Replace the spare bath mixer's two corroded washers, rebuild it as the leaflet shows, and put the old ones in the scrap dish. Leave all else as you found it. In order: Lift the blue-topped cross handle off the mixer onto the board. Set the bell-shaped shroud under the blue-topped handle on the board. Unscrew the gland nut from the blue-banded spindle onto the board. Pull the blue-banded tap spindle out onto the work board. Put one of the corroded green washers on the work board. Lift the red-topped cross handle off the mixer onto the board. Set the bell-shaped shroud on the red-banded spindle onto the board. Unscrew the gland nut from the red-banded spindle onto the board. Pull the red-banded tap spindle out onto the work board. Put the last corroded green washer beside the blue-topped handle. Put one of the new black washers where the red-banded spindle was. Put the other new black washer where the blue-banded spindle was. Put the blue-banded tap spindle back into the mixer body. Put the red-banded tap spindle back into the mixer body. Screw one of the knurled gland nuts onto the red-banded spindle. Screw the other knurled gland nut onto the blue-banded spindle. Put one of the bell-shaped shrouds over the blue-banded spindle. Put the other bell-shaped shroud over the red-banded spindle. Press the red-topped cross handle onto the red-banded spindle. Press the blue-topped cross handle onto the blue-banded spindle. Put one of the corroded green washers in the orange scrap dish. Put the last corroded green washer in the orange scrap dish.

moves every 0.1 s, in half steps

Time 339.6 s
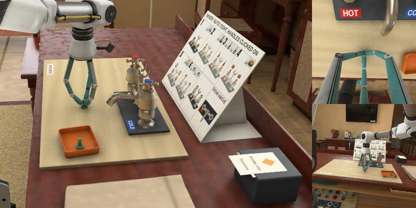C527 R451646541500600500474500403007t500492701i509505700m491506701e413554462

Rt500506497i492495496m509495496
hold
Rm508494497
hold
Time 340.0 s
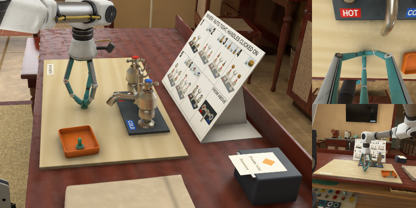C527 R451646541500600500474500403006t500493700i509505699m492506700e413554462

hold
R498496501
R499488498
R499474481
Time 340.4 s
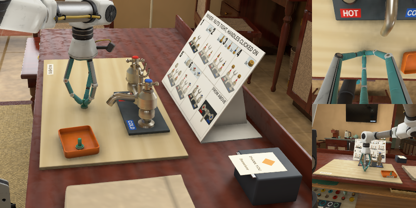C527 R451645541500600500474500403006t500493700i509505699m492506700e413554462

R500460458
R503454424
R503456400
R505462382
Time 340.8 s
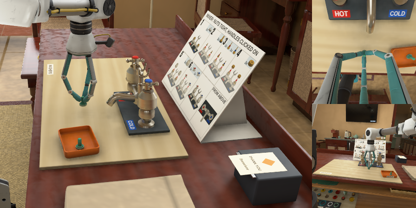C527 R452638529500600500474500403006t500493700i509505699m491505700e410548452

R504468377
R503476376i492497497m508496497
R505484379
R504494392
